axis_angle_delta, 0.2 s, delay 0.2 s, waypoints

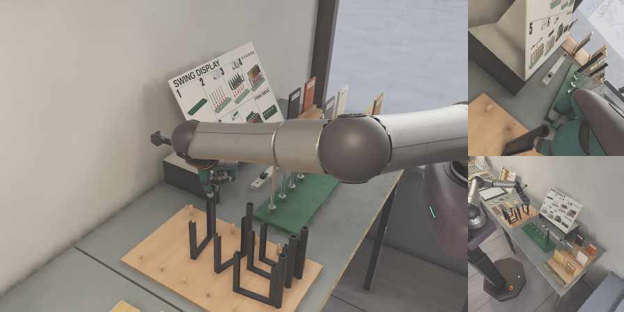R 613 -53 143, 0 -2 -100, -24 -97 2, 3, tips 15 34 124, 16 61 125, 7 44 68, -10 40 60, -21 40 54. Base. Camera 393 773 773, 17 -83 -53, -98 -21 1

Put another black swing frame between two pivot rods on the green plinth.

position: 0.1 0.0 0.1; rotation: -0.40 0.92 -0.04 0.4; gripper: 0.0; thumb: 0.1 0.6 -0.2; index: 0.1 -0.7 -0.2; middle: 0.0 0.0 -0.3; ring: 0.0 0.0 -0.1; little: 0.0 0.0 -0.1
base: 0.0 0.0 0.0
